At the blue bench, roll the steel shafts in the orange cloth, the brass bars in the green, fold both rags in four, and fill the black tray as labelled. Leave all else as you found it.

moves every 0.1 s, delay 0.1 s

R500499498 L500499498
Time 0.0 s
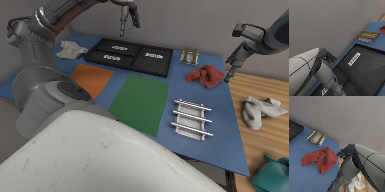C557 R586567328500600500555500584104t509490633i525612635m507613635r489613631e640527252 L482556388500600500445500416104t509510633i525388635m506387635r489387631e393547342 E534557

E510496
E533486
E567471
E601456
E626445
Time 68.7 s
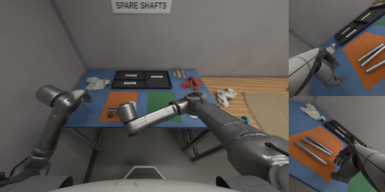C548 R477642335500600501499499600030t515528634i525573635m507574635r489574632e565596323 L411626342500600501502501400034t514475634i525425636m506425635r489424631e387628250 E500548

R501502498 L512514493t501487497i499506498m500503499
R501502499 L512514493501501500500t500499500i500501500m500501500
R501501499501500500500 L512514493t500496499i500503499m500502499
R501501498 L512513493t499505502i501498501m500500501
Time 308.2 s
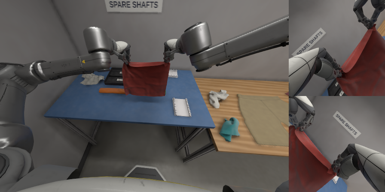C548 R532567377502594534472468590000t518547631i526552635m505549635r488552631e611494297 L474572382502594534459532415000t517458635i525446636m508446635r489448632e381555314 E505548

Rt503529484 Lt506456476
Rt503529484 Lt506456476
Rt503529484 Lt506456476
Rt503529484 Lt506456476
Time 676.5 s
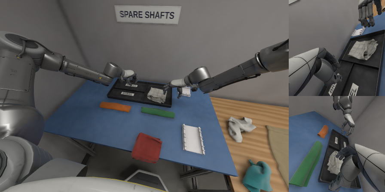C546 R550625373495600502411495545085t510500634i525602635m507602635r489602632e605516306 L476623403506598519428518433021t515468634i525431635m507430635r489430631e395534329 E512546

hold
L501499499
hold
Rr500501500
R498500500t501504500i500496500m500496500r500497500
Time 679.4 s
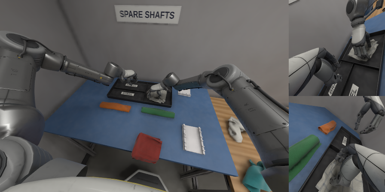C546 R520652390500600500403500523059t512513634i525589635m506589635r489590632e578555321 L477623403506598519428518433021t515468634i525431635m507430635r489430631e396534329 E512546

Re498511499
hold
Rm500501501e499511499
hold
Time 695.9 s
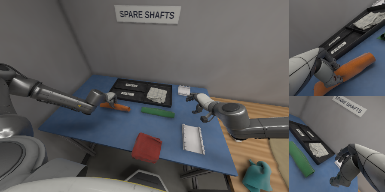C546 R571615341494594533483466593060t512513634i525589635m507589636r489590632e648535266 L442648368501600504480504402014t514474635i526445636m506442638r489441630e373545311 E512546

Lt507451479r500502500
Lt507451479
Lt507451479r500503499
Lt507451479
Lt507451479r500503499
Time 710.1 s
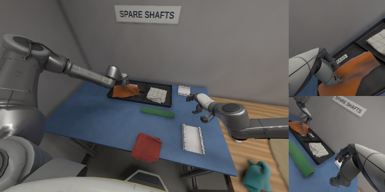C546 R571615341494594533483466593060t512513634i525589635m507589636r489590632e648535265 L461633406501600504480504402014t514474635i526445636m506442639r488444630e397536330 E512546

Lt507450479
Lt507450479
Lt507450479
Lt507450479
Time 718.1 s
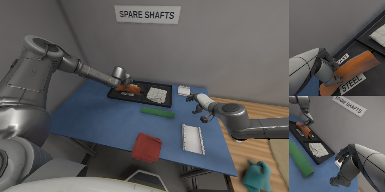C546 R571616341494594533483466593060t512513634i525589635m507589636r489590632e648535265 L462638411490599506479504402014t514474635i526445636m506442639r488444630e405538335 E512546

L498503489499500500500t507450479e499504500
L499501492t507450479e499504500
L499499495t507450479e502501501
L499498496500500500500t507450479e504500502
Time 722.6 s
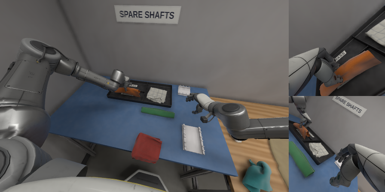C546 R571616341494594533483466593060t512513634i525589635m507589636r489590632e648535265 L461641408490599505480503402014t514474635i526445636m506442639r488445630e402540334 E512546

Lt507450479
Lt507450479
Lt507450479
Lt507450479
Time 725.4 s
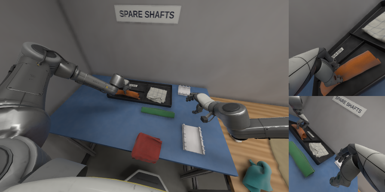C546 R571615341494594533483466593060t512513634i525589635m507589636r489590632e648534265 L460646403490599506479504402014t514474635i526445636m506442639r488445629e400543333 E512546

L499502494499500498500t507450479
L499502495499500498500t507450479
L499501497500500498500t507450479
L499501497500500498500t507450479
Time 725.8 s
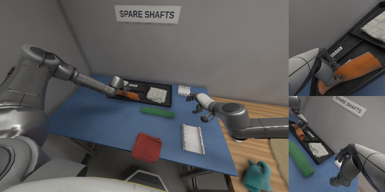C546 R571615341494594533483466593060t512513634i525589635m507589636r489590632e648534265 L460647402493600505479504402014t514474635i526445636m506442639r488444629e399545332 E512546

L499501498499500498500t507450479
L499500498499500498500t507450479
Lt507450479
Lt507450479
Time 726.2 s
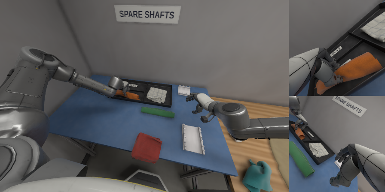C546 R571615341494594533483466593060t512513634i525589635m507589636r489590632e648534265 L459648402495600505479504402014t514474635i526445636m506442639r488444629e398546332 E512546

Lt507450479
Lt507450479
Lt507450479
Lt507450479
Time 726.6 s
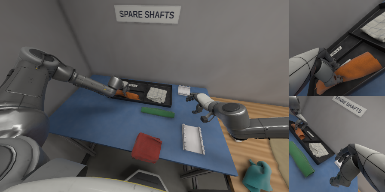C546 R571615341494594533483466593060t512513634i525589635m507589636r489590632e648534265 L459648402495600505479504402014t514474635i526444636m506443639r488445629e398546332 E512546

Lt507450479
Lt507450479
Lt507450479
Lt507450479
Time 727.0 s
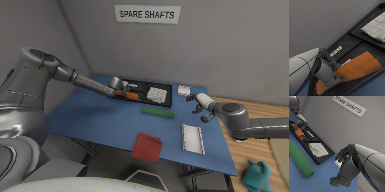C546 R571615341494594533483466593060t512513634i525589635m507589636r489590632e648534265 L459648402495600505479504402014t514474635i526444636m506443639r488445629e398546332 E512546

Lt507450479
Lt507450479
Lt507450479
Lt507450479
Lt507450479
Lt507450479
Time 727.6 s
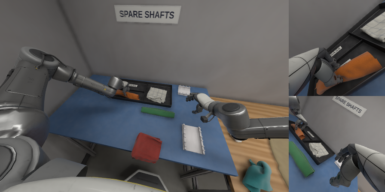C546 R571615341494594533483466593060t512513634i525589635m507589636r489590632e648534265 L459648402495600505479504402014t514474635i526444636m506443639r488445629e398546332 E512546

Lt507450479
Lt507450479
Lt507450479
Lt507450479
Lt507450479
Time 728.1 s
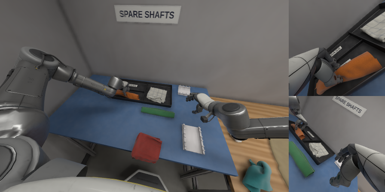C546 R571615341494594533483466593060t512513634i525589635m507589636r489590632e648534265 L459648402495600505479504402014t514474635i526444636m506443639r488445629e398546332 E512546

Lt507450479
Lt507450479
Lt507450479
Lt507450479
Lt507450479
Lt507450479
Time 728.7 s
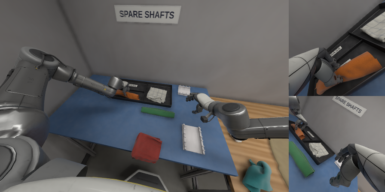C546 R571615341494594533483466593060t512513634i525589635m507589636r489590632e648534265 L459648402495600505479504402014t514474635i526444636m506443639r488445629e398546332 E512546

Lt507450479
Lt507450479
Lt507450479
Lt507450479
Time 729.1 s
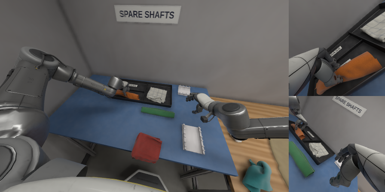C546 R571615341494594533483466593060t512513634i525589635m507589636r489590632e648534265 L459648402495600505479504402014t514474635i526444636m506443639r488445629e398546332 E512546

Lt507450479
Lt507450479
Lt507450479
Lt507450479
Lt507450479
Lt507450479
Lt507450479
Lt507450479
Lt507450479
Lt507450479
Lt507450479
Lt507450479
Lt507450479
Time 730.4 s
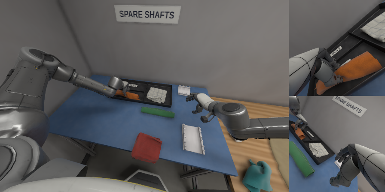C546 R571615341494594533483466593060t512513634i525589635m507589636r489590632e648534265 L459648402495600505479504402014t514474635i526444636m506443639r488445629e398546332 E512546

Lt507450479
Lt507450479
Lt507450479
Lt507450479
Lt507450479
Lt507450479
Lt507450479
Lt507450479
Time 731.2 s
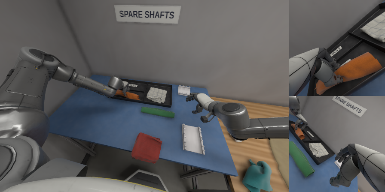C546 R571615341494594533483466593060t512513634i525589635m507589636r489590632e648534265 L459648402495600505479504402014t514474635i526444636m506443639r488445629e398546332 E512546

L500501499t506453481r500501500
L500501499500500499500t505459485i495517492m499511492r500495501
Lt501483496i499492501m500490498r500485503
Lt498507499i501471501m501472500r500472502
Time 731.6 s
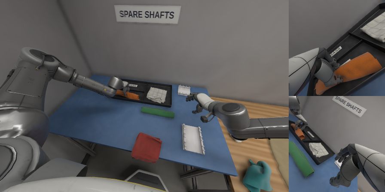C546 R571615341494594533483466593060t512513634i525589635m507589636r489590632e648534266 L459649402496600505479504402016t515472635i526441637m506439638r488439630e397547332 E512546

Lt498516499i499473499m501474498
R500499499 L500499500t497520499i498478497m500481497r500488500
L500500499500500499500t498510500i499490498r500492500
L500500499t500502500i500497499m500498499
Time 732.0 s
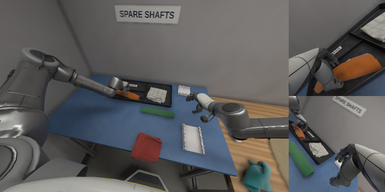C546 R571615341494594533483466593060t512513634i525589635m507589636r489590632e648534265 L460649402496600505479504402057t513486634i524413635m507413635r488417632e397547332 E512546

Lt500499500
Li500501500
L500500500
L500500500500500499500
hold
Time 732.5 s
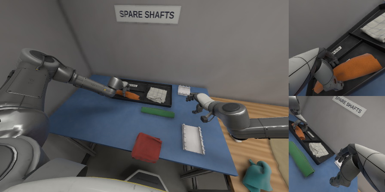C546 R571615341494594533483466593060t512513634i525589635m507589636r489590632e648534265 L460649402497600505479504402058t513486634i525412635m507412635r488412632e397547332 E512546

L499499499500500499500
hold
L500500499499500499500
L500500500
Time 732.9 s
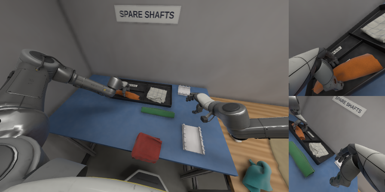C546 R571615341494594533483466593060t512513634i525589635m507589636r489590632e648534265 L460649402498600504479504402058t513486634i525412635m507412635r488412632e397548332 E512546

L500500500500500499500
hold
L499500499500500499500
hold
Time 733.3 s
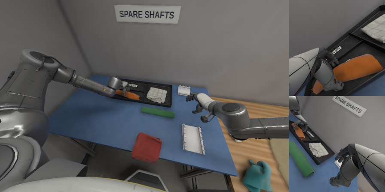C546 R571615341494594533483466593060t512513634i525589635m507589636r489590632e648534265 L460650402499600504479504402058t513486634i525412635m507412635r488412632e397548331 E512546

L499500500500500499500
hold
L500499499
hold
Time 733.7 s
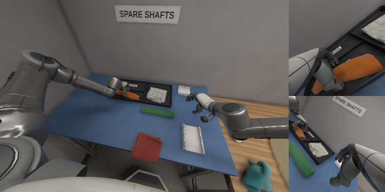C546 R571615341494594533483466593060t512513634i525589635m507589636r489590632e648534265 L460650403500600504479504402058t513486634i525412635m507412635r488412632e396549331 E512546

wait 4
L499499499
hold
L499500499
hold
hold
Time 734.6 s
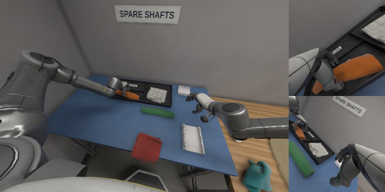C546 R571615341494594533483466593060t512513634i525589635m507589636r489590632e648534265 L459650403500600504479504402058t513486634i525412635m507412635r488412632e396549331 E512546

hold
L500497499t500501500i500499500m500499500r500498500
L500495499t500503500i500497500m500497500r500496500
L500492499
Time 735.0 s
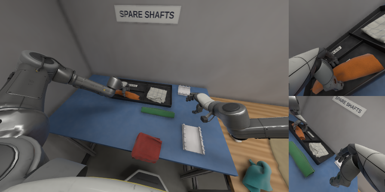C546 R571615341494594533483466593060t512513634i525589635m507589636r489590632e648534265 L459650403500600504479504402058t512487634i525412635m507412635r488411632e396548331 E512546

L500489498
L500485499e502487501
L501483499
L503482497
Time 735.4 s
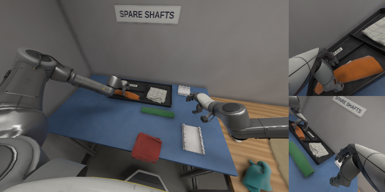C546 R571616341494594533483466593060t512513634i525589635m507589636r489590632e648535266 L460646403500600504479504402063t512489634i525410635m507410635r488408632e396544331 E512546

L505483495
L510483492
L515486488500501500500
L523489482500502500500
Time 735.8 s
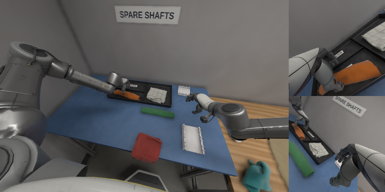C546 R571616341494594533483466593060t512513634i525589635m507589636r489590632e648535266 L463639401501600504479504402063t512489634i525410635m507410635r488408632e396540331 E512546

L528491479500502500500e511495506
L532492477500503500500e515495508
L534494475500503500500e517497509
L534495474499503500500e518499509
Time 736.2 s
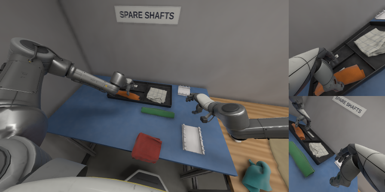C546 R571616341494594533483466593060t512513634i525589635m507589636r489590632e648535266 L474636393501600504476504403063t512489634i525410635m507410635r488408632e400538333 E512546

L535495474e520500510
L534496474500502500500e521502510
L534498474e525502511
L533501474
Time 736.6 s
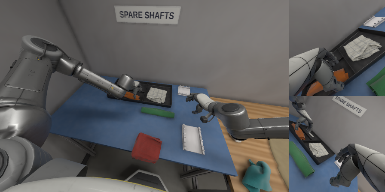C546 R571616341494594533483466593060t512513634i525589635m507589636r489590632e648535266 L489634382501600504473504404063t512489634i525410635m507410635r488408632e408538337 E512546

L533502474
L533505473499499500500
L533507473500498500500e532511511
L533509473500497500500e536513510
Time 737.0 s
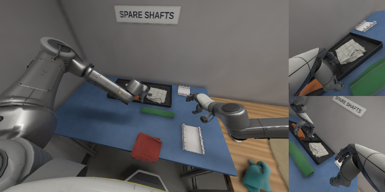C546 R571616341494594533483466593060t512513634i525589635m507589636r489590632e648535266 L501635374501600503474504404063t512489634i525410635m507410635r488408632e416541340 E512546

L532508474500497500500e535512509
L531508474500498500500e534515507
L530507475500498500500e535513506
L525507478500498500500e531514504
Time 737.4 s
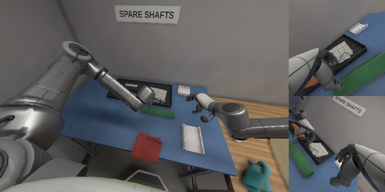C546 R571615341494594533483466593060t512513634i525589635m507589636r489590632e648535266 L516639362501600504478504403063t512489634i525410635m507410635r488408632e434547345 E512546

L520504483e525508502
L513503488500499500500
L508502492
L503501496
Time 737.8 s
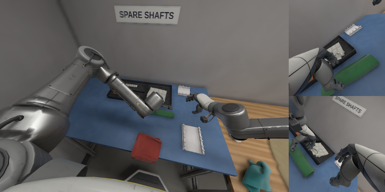C546 R571616341494594533483466593060t512513634i525589635m507589636r489590632e647535266 L524642356500600503480503402063t512489634i525410635m507410635r488408632e441550345 E512546

hold
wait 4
L498499499
hold
hold
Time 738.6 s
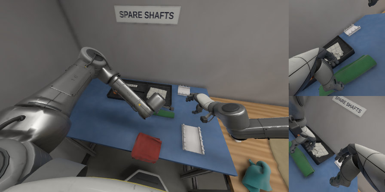C546 R571616341494594533483466593060t512513634i525589635m507589636r489590632e647535266 L525642356500600503480503402063t512489634i525410635m507410635r488408632e442551345 E512546

hold
L499501499t500503500i500497500m500497500r500498500
L499503499
L499507499
L499510499
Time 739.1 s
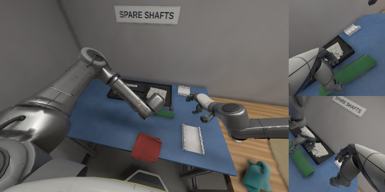C546 R571616341494594533483466593060t512513634i525589635m507589636r489590632e647535266 L525643356500600503480503402068t512491634i525407635m507407635r488407632e442552345 E512546

L498512499
L498513499
L499513499
L499513499e504511499
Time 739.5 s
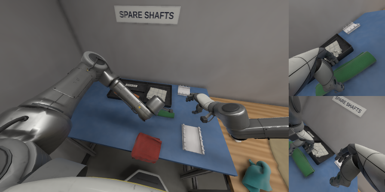C546 R571616341494594533483466593060t512513634i525589635m507589636r489590632e648535266 L525648356500600503480503402069t512492634i525407635m507407635r488406632e442557345 E512546

L499513499e504510499
L498511499e503509499
L498508499e502508499
L498505499e502506499
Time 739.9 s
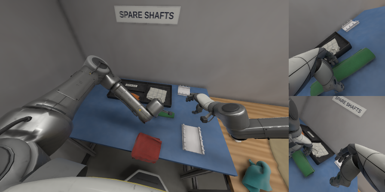C546 R571616341494594533483466593060t512513634i525589635m507589636r489590632e647535266 L524654355500600503480503402069t512492634i525407635m507407635r488406632e443560345 E512546

L499502499e500502500
hold
L499500499
hold
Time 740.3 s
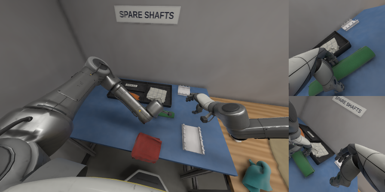C546 R571615341494594533483466593060t512513634i525589635m507589636r489590632e648535266 L525654355500600503480503402069t512492634i525407635m507407635r488406632e443560345 E512546

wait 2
Lt501496500i500504500m500503500r500503500
Lt501494500i500506500m500505500r500505500
hold
Lt501494500i500505500m500505500r500505500
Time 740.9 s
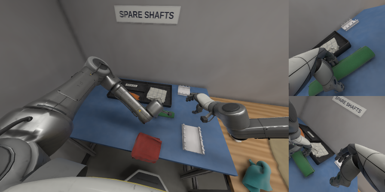C546 R571615341494594533483466593060t512513634i525589635m507589636r489590632e648535266 L525654355500600503480503402065t512491634i525410635m507409635r488409632e443560345 E512546

Lt501495500i500505500m500504500r500505500
Lt501495500i500505500m500504500r500505500
Lt501495500i500505500m500504500r500505500
Lt501495500i500505500m500504500r500505500
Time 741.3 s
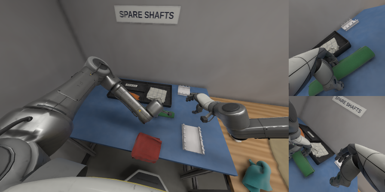C546 R571615341494594533483466593060t512513634i525589635m507589636r489590632e648535266 L525654355500600503480503402054t512487634i525417635m507415635r488416632e443560345 E512546

Lt501495500i500505500m500504500r500506500
Lt501495500i500505500m500504500r500506500
Lt501495500i500505500m500504500r500506500
Lt501495500i500505500m500504500r500506500
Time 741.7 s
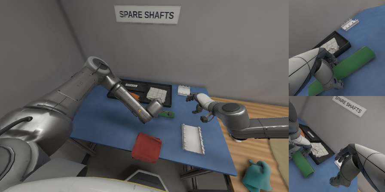C546 R571615341494594533483466593060t512513634i525589635m507589636r489590632e648535266 L525654355500600503480503402046t513484634i525423635m507420635r488422632e443560345 E512546

Lt501495500i500505500m500504500r500506500
Lt501495500i500505500m500504500r500506499
Lt501494500i500506500m500504501r500507499
Lt500498500i500507499m500504500r500502499
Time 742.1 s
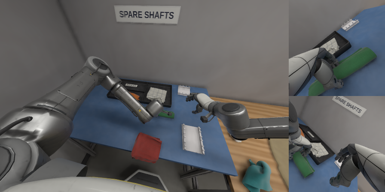C546 R571615341494594533483466593060t512513634i525589635m507589636r489590632e647535266 L525654356500600503480503402041t513483634i525426636m507425635r488426632e443560345 E512546

Li500508499m500505500
Li499503499m500506500
hold
Lm500504499
Lt501484498i499510498m499505498r500502499
